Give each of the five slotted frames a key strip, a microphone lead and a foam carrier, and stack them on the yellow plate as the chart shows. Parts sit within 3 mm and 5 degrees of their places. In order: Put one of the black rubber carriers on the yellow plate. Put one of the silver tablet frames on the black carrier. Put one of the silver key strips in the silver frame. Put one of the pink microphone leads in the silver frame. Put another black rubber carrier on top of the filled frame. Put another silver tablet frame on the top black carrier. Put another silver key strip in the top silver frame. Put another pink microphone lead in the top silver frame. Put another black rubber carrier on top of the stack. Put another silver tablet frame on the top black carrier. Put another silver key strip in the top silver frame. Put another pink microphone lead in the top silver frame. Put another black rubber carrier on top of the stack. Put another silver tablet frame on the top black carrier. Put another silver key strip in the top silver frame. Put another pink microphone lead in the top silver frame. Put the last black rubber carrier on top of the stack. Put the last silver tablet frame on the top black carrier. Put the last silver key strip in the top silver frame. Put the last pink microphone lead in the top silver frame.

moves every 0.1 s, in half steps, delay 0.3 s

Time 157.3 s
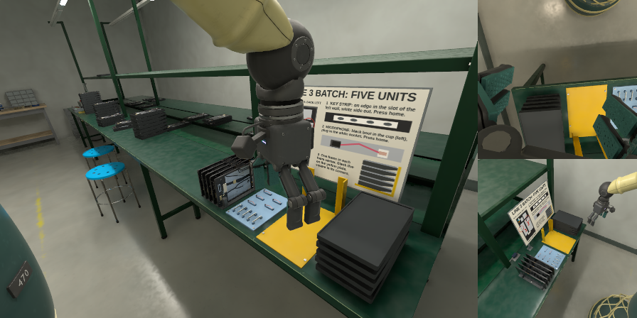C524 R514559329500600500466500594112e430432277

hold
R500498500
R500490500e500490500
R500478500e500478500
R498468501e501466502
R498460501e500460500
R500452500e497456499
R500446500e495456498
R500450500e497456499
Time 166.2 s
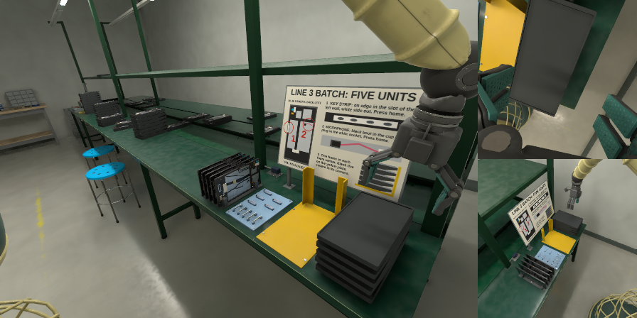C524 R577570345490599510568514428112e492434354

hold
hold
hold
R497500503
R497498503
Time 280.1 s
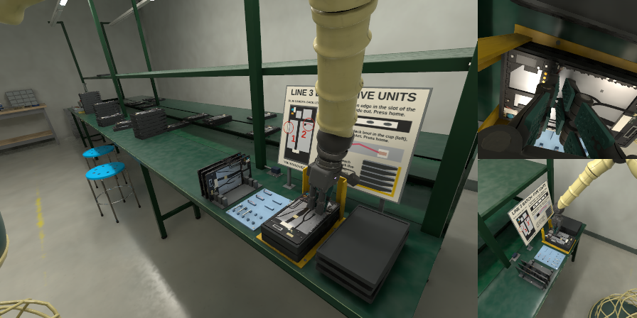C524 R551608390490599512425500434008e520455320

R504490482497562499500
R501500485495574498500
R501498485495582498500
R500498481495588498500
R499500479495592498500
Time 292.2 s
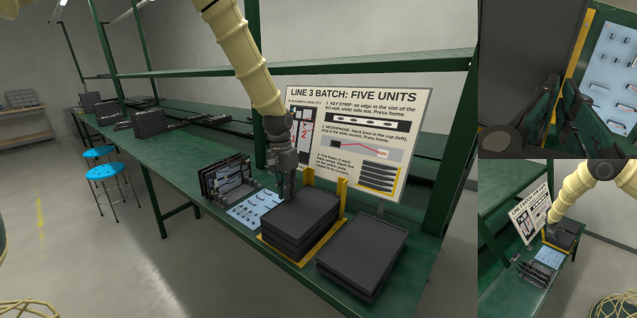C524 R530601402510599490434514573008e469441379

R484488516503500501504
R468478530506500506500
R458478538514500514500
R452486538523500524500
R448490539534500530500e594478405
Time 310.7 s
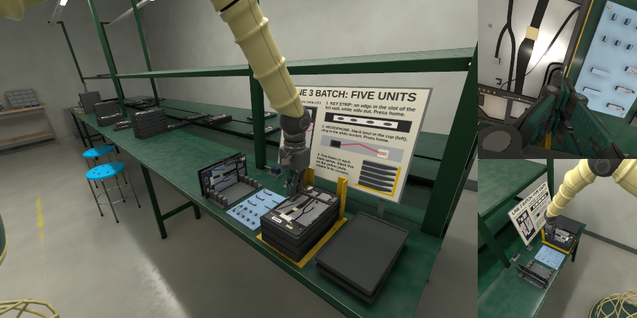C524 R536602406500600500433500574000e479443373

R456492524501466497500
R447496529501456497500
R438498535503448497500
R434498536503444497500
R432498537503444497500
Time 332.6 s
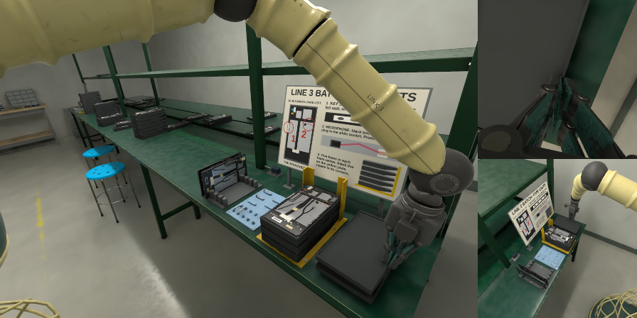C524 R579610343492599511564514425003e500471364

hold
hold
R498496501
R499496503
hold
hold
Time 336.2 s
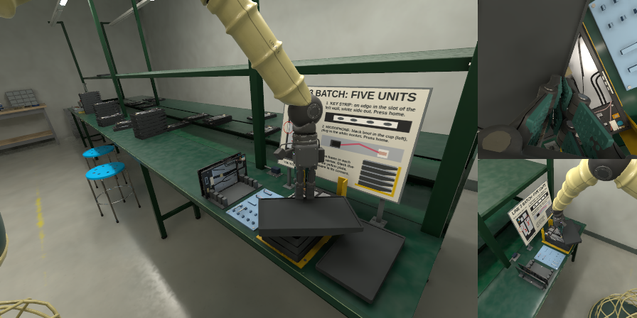C524 R537592386499599486503514599003e467440380

R462498526500446500500
R467498522500452500500
R473500520500460500500
R485510518500472500500
R495520517501484502500e503516508
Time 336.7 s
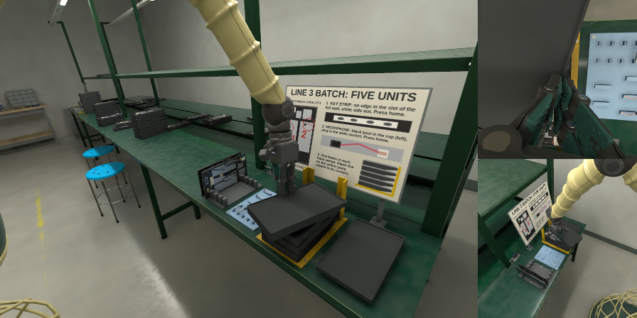C524 R526592394506599487454514588003e461434380

R501516510e503514508
R501506504e501504502
hold
R499498496499500498500
hold
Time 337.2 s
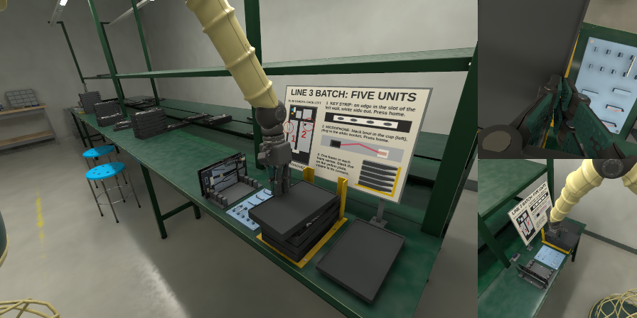C524 R524595398507599489439513578003e461435380

R500500500
R503502503
R506502506500498500500
R510500509
R510500511
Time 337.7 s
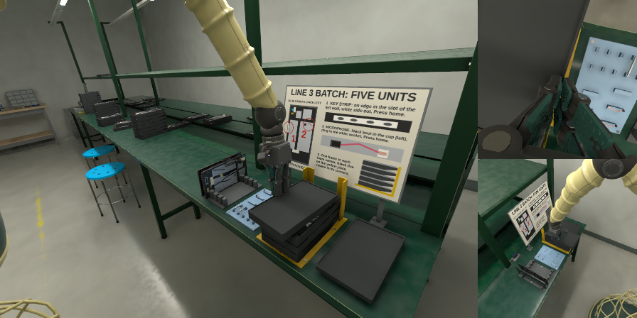C524 R524595398508599489439514578003e461435381

R507500513
R504498511
R508498510501498497500
R513498508501494497500
R517500505500490500500
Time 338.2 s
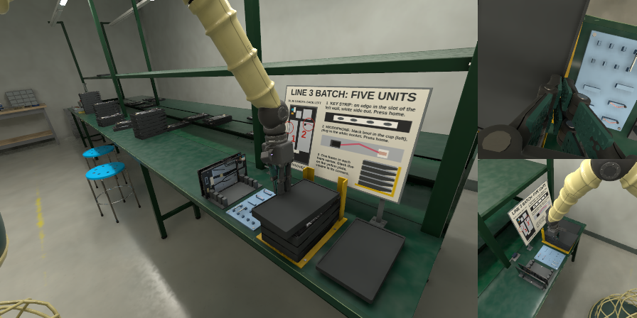C524 R526595401508599489439514578003e462437381

R518500502500488500500
R511502502
R503502501
hold
R497500499500498500500
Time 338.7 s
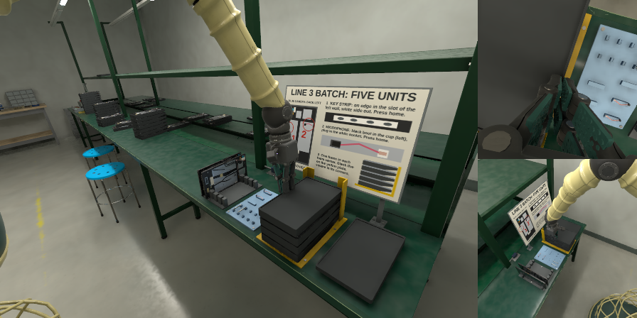C524 R530595402510599489434514574003e463438381

hold
hold
R498500501501500502514
R498500501500500500503
R500498500
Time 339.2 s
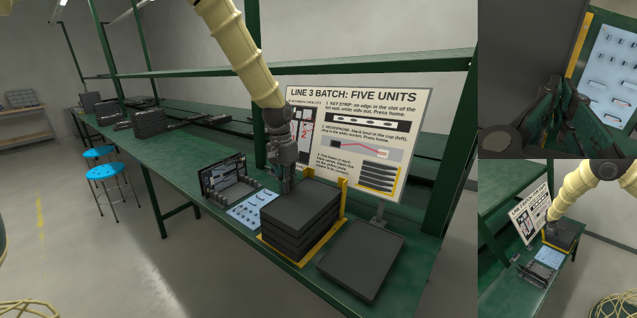C524 R530595402510599490433514573003e464438381

R500490500
R500484500
R500486500
hold
hold
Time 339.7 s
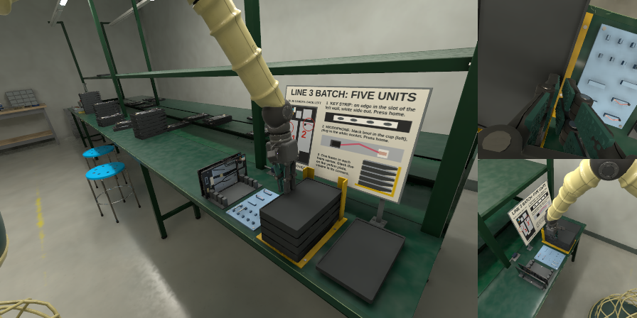C524 R530595402510599490434514573008e464437380

hold
hold
R484488514501500504504
R468480530506500506500
R455480541515500512500
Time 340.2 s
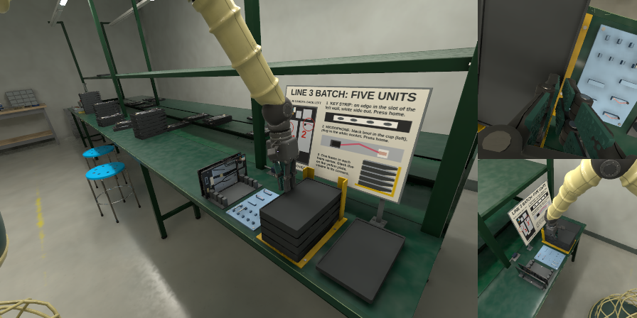C524 R530593402510599490433514573008e463436380

R447488542524500521500
R443490548532500531500e589474416
R436490552539500537500e598488410
R431488558544500540500e600502410
R428488559544500540500e598520412
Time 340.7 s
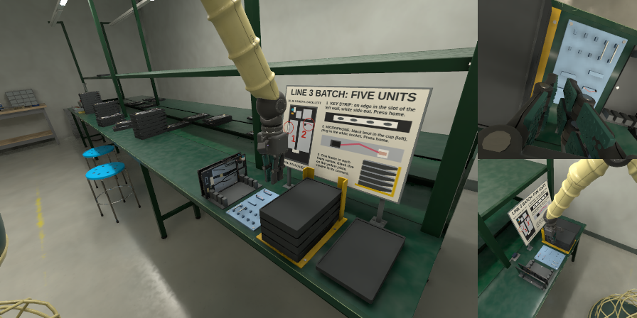C524 R519590411498600503433497574012e468431373

R431492556543500538500e597538419
R438496552543500538500e609560411
R443502548543500538500e622586400
R446510545544502540500e622616400
R449516541544502540500e610640408
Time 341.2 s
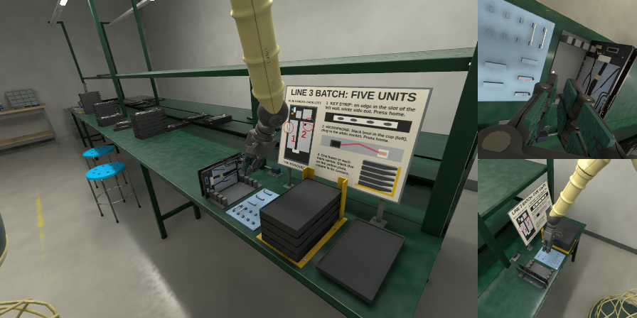C524 R501588426466586538442449563012e491433353

R451520541544500540500e594658418
R453520540544500540500e573664436
R456520537541502539500e549658459
R462520530537502532500
R467518527533502527500
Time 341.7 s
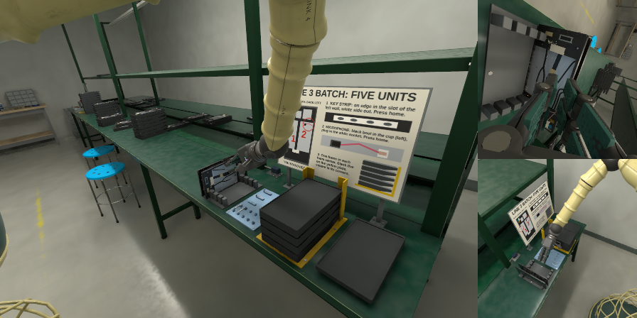C524 R486592438441550564466413537012e519463331

R472514523524502521500
R479512520516502516500
R486506514510502509500
hold
hold
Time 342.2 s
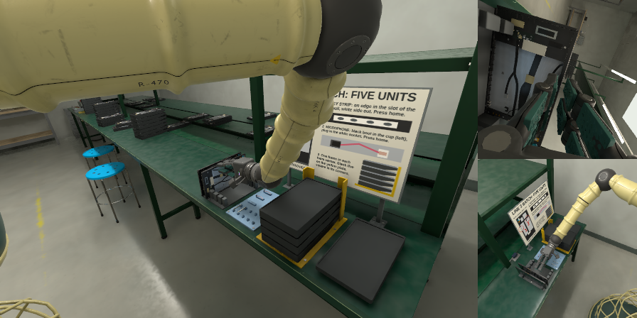C524 R477596446434515573490401511012e526495326

hold
hold
hold
hold
R498502501
hold
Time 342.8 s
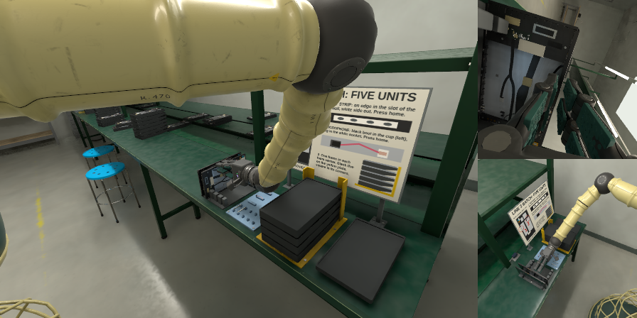C524 R476597447434512574492401509012e525499326

hold
R500500500
hold
R498500501
R495498504
R494498506
R494498506502498499500
R494498506
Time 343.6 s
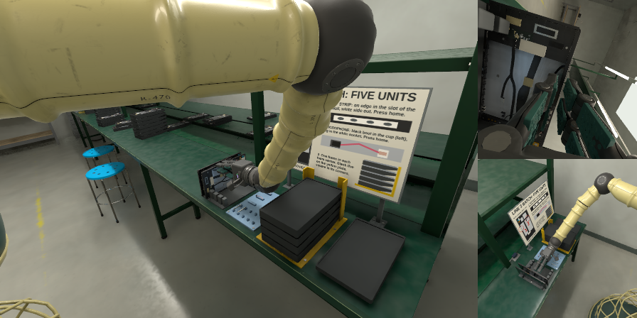C524 R476597447434512574492401509012e525500326

R493500509
R493500509
R490500508
R492500507
R492500507
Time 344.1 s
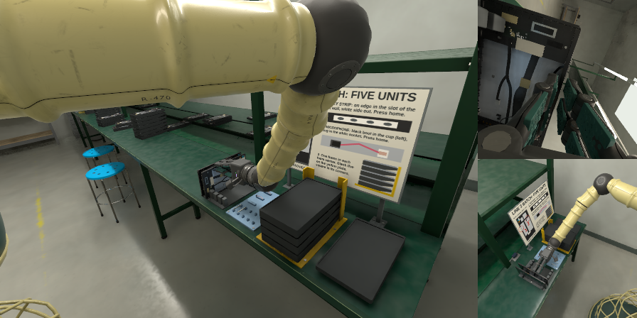C524 R475597449433511574492401508012e525500328

R493498509
R500500500
R500498500
hold
hold
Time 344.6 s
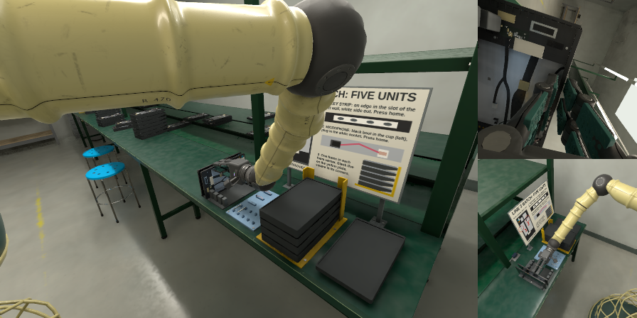C524 R473597450433511574492401508012e524501329

hold
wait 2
R498498501500500500488
hold
hold
R498500501
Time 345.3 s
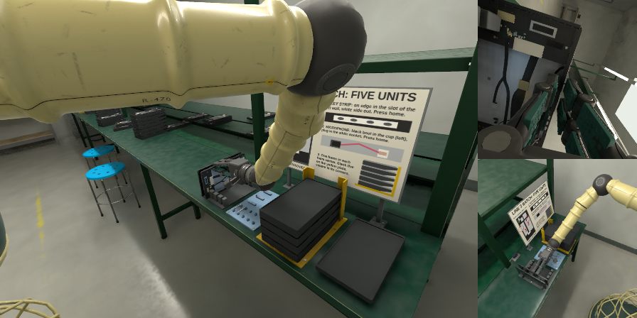C524 R473597450433511574492401508012e524501329

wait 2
R498476501
R496452501
R498432501499500498500
R499432498497500497500
R508452487487500488500
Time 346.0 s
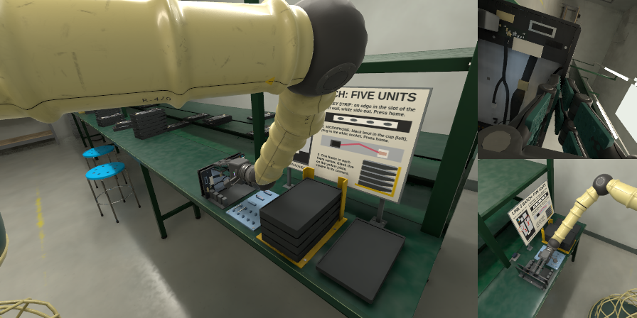C524 R473595451433511574492401508006e525500329

R516478473477498478500
R519494464471498472500
R520504461468500469500e474386516
R521506459465500468500
R523506458465500468500
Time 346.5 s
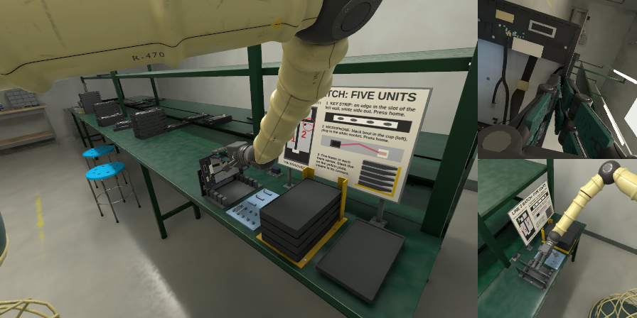C524 R475582448435523572484403517006e525482324

R526506459465500468500
R526508459465500468500
R524506460463498466500
R523506458463500466500
R523506458465500466500
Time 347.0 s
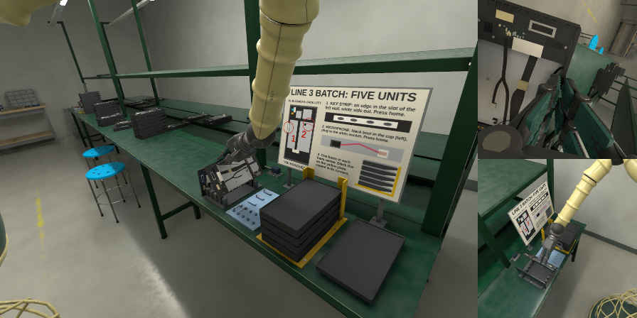C524 R481584436447560560459420544006e516453330

R525506457465500468500
R528504458465500468500e366440600
R526504459465500468500e368458595
R525504457465500466500e369474591
R528506454465500466500e370488588
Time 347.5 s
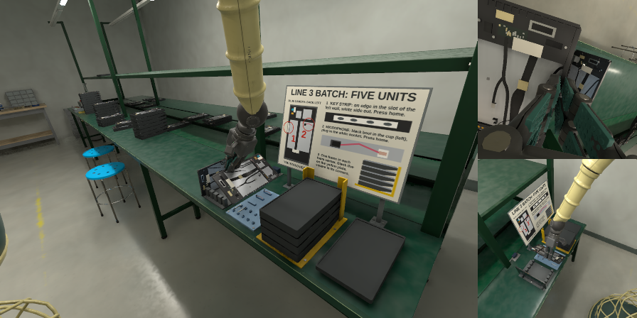C524 R488585425469588537441452565006e489428351

R540506444469500471500e391502575
R552508431474500475500e424510556
R562512423482500485500e478512523
R564514422491500493500e527510493
R566514422e553506471
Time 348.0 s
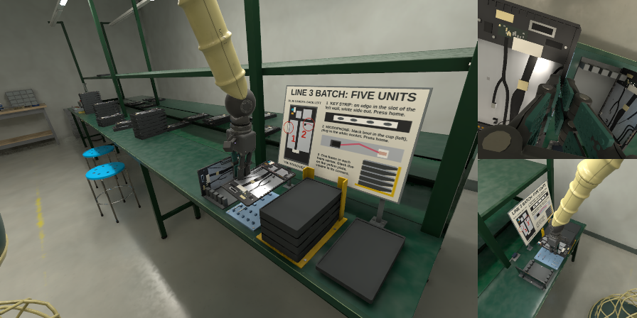C524 R496586413496600508433491574006e458421372

R564510429
R559510458
R558510490
R546510516
R531508527
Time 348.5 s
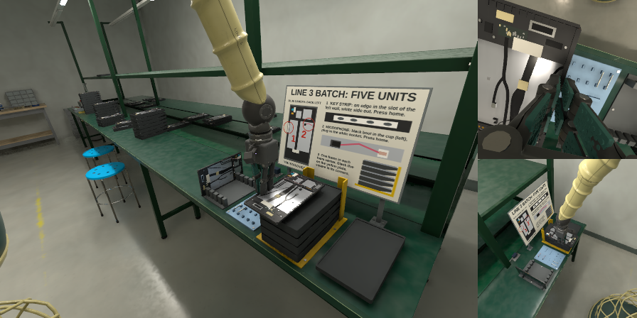C524 R513589392502600501433501574006e465423369

R516502522
hold
hold
hold
hold
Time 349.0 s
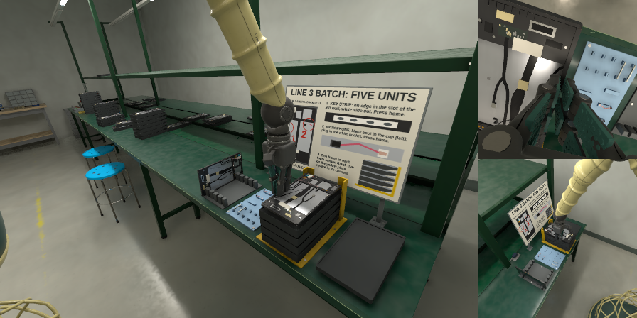C524 R524592395502600500433502574006e470429370

R500500500
R502504499
R501506497
R500506500
R499504498
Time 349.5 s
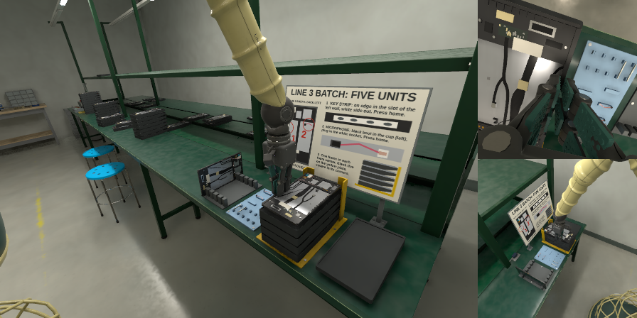C524 R524592395503600500433501574006e470429370

R499502496
R499502496498500501500
R499504498
R500506500499500503500
R500506500
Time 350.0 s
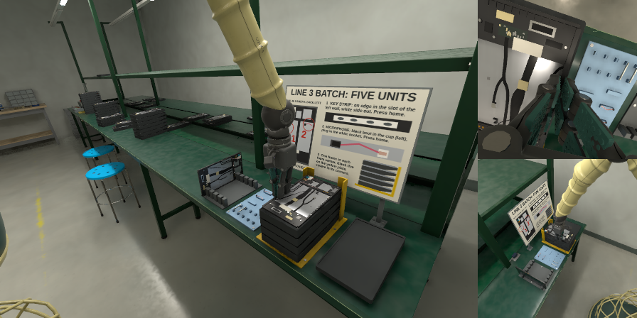C524 R524593394502600500433501574006e471430370

R500504500501500502500
R500504500
R500504500
R500504500
R500498500
